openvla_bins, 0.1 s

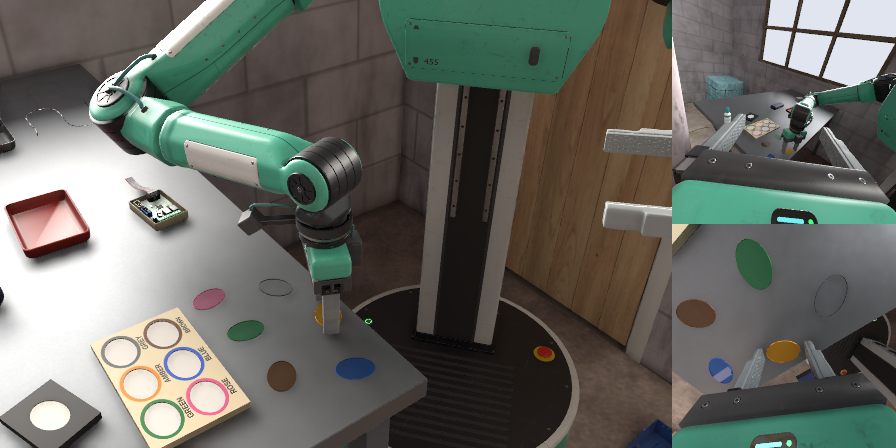R -12 113 927, 1 82 57, -17 -56 81, 59. L 245 -42 598, -95 -11 29, 30 -58 75, 110. Camera 633, 0 -82 -57

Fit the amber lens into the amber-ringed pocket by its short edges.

128 129 128 128 128 128 130 128 128 128 128 128 128 255
